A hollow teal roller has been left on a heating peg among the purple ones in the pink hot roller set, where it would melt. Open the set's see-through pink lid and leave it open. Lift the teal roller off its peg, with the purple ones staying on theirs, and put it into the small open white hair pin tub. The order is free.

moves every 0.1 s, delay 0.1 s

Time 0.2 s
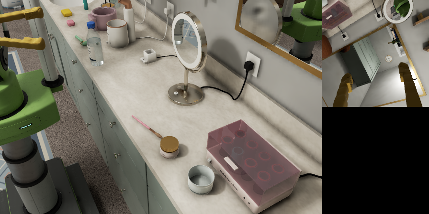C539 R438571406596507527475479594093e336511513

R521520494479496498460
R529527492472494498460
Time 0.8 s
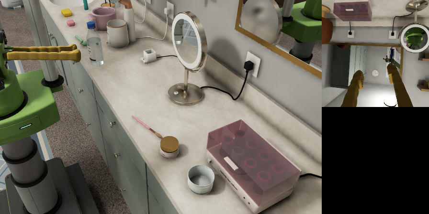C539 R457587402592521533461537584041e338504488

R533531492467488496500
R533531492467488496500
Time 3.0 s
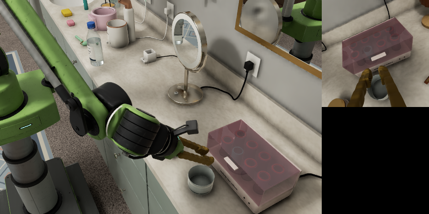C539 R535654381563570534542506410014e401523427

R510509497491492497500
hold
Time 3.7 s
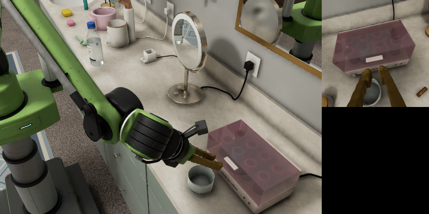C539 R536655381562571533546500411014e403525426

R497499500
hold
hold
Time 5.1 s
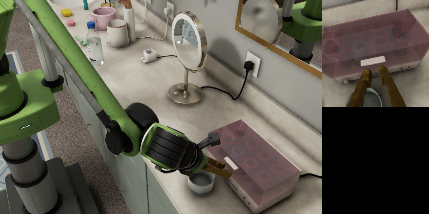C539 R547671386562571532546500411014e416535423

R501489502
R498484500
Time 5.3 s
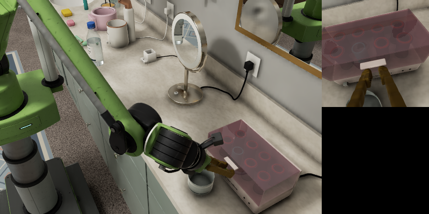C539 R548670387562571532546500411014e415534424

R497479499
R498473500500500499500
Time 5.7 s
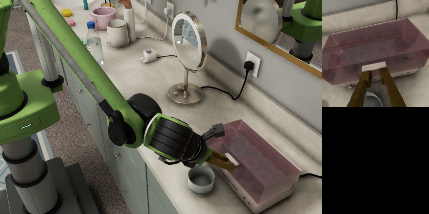C539 R548659387562571532546500411014e410529427

R510457507
R514458509
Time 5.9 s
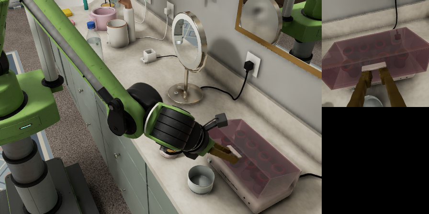C539 R549652388562571532546500411014e408526430

R518459511499500501500
R521462512498500503500
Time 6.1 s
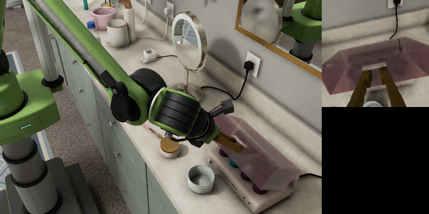C539 R553644389562571532546500411014e406524433

R524465514497500505500
R526468515496501506500
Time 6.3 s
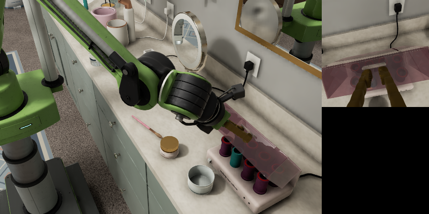C539 R559634392558575531547500412014e406523436

R530473518496501506500
R531477519496500506500
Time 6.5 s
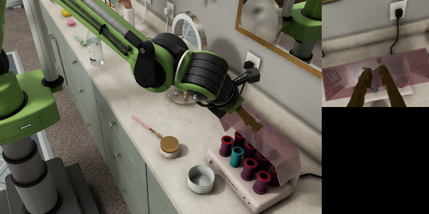C539 R565628396554579528546500411014e408523438

R530484517497500505500
R527489516498500504500
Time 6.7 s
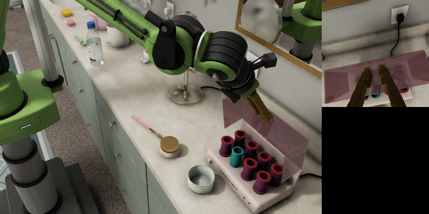C539 R572625399550582526547500412014e412525440

R523494514498500503500
R517497510498500502500
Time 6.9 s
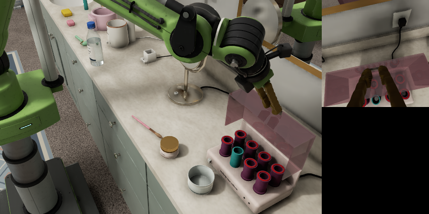C539 R577624402548584525547500412014e416528440

R509498506
hold
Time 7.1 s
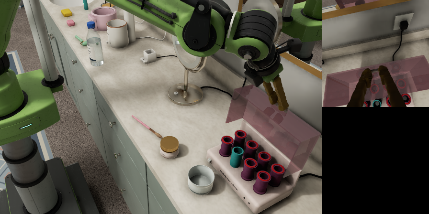C539 R580623403547585524547500412014e417529441

hold
R497499499500501499529
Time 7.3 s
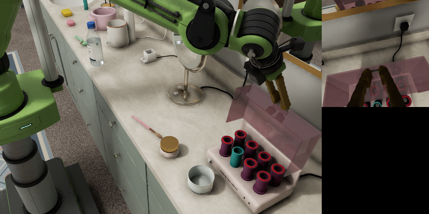C539 R580623403547585524547500412014e417529441

R489496495
R479492490501502500500
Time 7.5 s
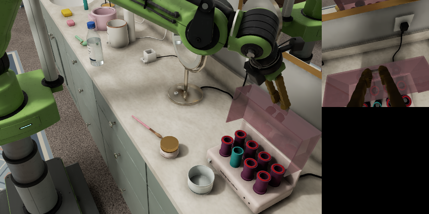C539 R579623403548585524546499411015e416528441

R469487489502506498500
R465487490502512496500
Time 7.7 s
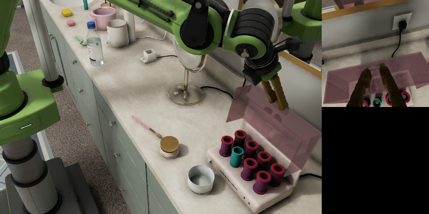C539 R573621400549584523543500410030e411524441

R462495492502516495500
R463506494502517495500
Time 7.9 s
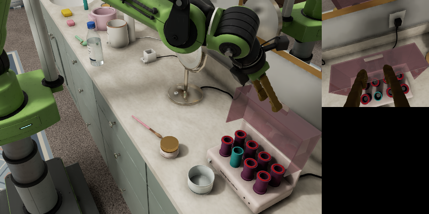C539 R565619399555582519532500405043e403519444

R469519497501517495500
R473526500500517496500
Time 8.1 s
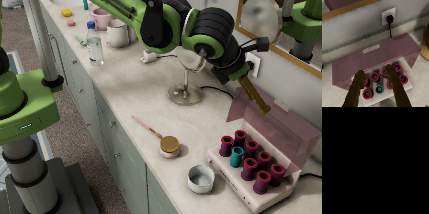C539 R560622398559580514523500403043e397516446

R480531504500517496500
R485534506501517496500
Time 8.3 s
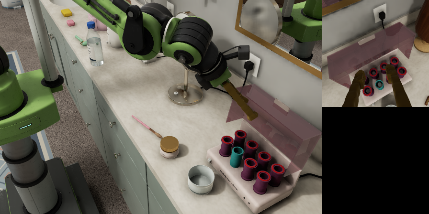C539 R554630398564577505508500400043e394514448

R487536507500517496500
R489538506500517497500
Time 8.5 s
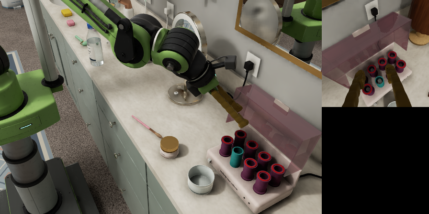C539 R552635399566575499499500400043e395514449

R490538506499517496500
R492536505499516496500
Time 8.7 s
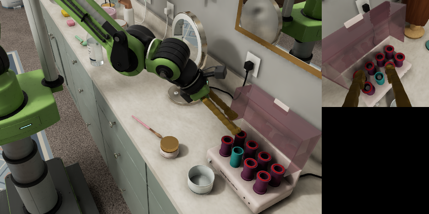C539 R550643400567574491487500401043e397515450

R495530505499513497500
R499521502500509498500
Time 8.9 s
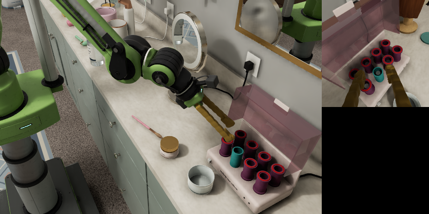C539 R549652402568571481474500404043e401517450

R500510501500505499500
hold
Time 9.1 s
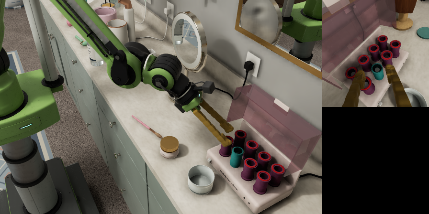C539 R549654402568570479470500405043e404518450

hold
R498499500
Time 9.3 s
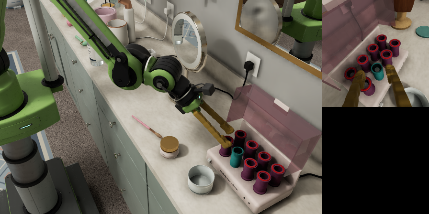C539 R549655402568570478469500405043e404518451

R500501499
R506509496500500501500
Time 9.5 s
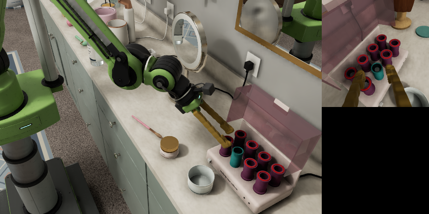C539 R550655402568570478469500405043e404518450

R513518493
R518523492500500501500
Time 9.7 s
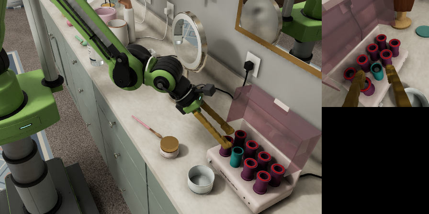C539 R551657401567571478469500405043e408521449

R516521494
R513516496
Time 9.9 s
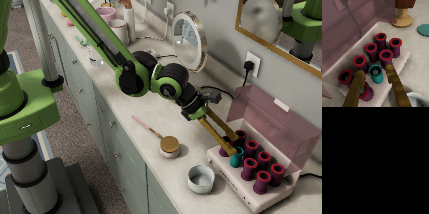C539 R555662399567571478469500405043e413524447

R510512497
R505507499
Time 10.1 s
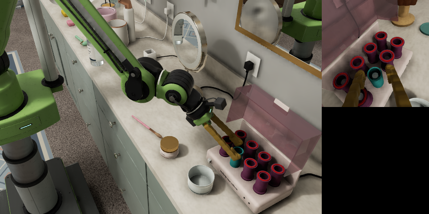C539 R559666398567571478469500405043e416527446

R501502500
hold
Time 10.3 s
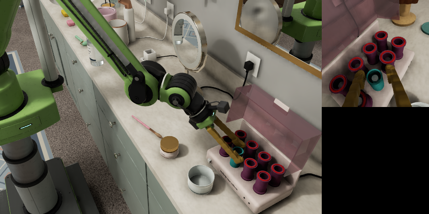C539 R559667398567571478469500405043e417527446

hold
R499499501500500500483
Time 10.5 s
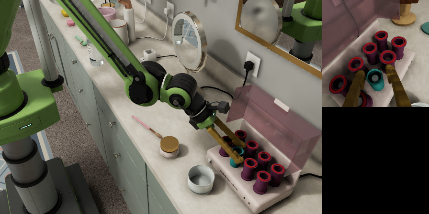C539 R559667397567571478469500405043e417527446

hold
hold
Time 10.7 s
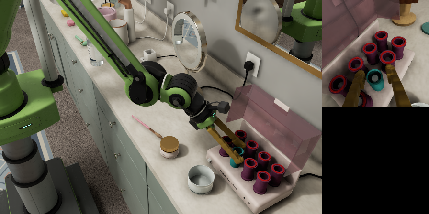C539 R559667398567571478469500405038e417527446

hold
hold
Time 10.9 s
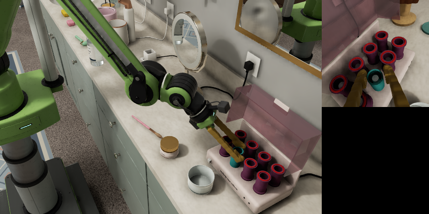C539 R559667398567571478469500405029e417527446

hold
R499498500500500500497
R499489500
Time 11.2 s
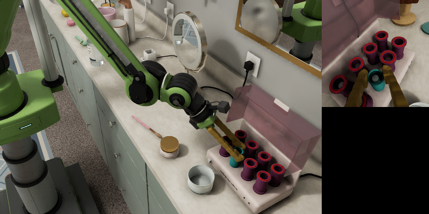C539 R559667398567571478469500405029e417527446

R498478500
R498471501
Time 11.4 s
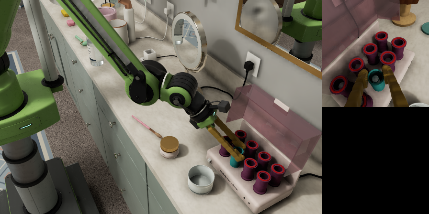C539 R559662397567571479469500405029e414525447

R497471500
R490479497
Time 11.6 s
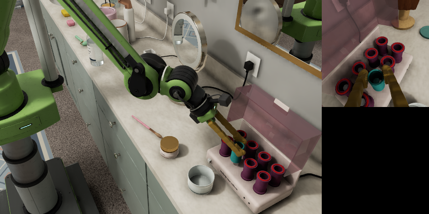C539 R559658398567572479469500405029e410522448

R479489493
R465498489
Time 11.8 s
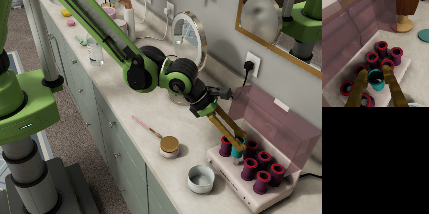C539 R555654396567571479469500405029e407520448

R454505486
R447509484
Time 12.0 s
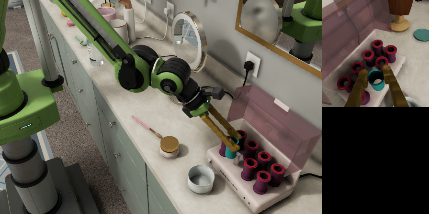C539 R546655393567571479469500405028e402518448

R449512486
R461514489
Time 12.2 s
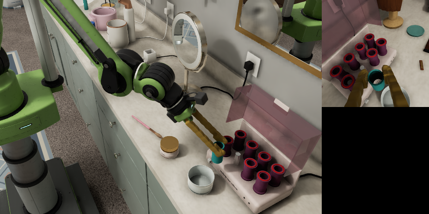C539 R538656391567571479470500405028e398516446

R473514493
R487509497
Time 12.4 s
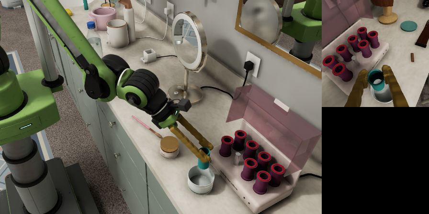C539 R530660389567571479470500405028e397516445

R494503499
hold
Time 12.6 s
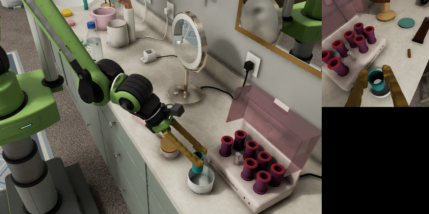C539 R528661389567571479469500405028e397516445

hold
hold
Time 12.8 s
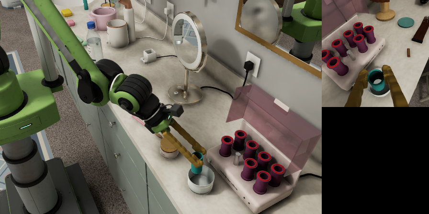C539 R528661389567571479469500405028e397516445

hold
R504508499
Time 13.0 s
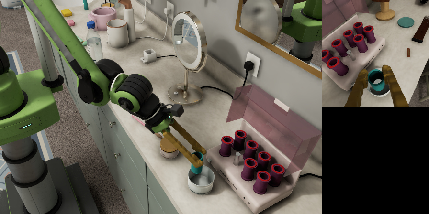C539 R528661389567571478469500405028e397516445

R509518497
R510526497
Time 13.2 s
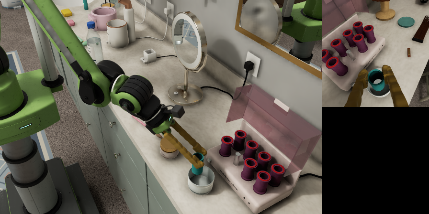C539 R531666388567571478469500405028e401518443

R505527498
R500523500
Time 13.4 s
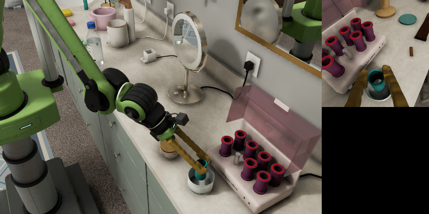C539 R532670388567571478469500405028e406522441

R499518500
R498512501500500500500
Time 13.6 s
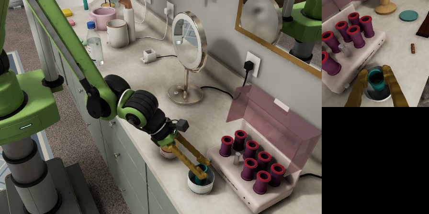C539 R532674387567571478469500405028e409524439

R499509501
R499505500
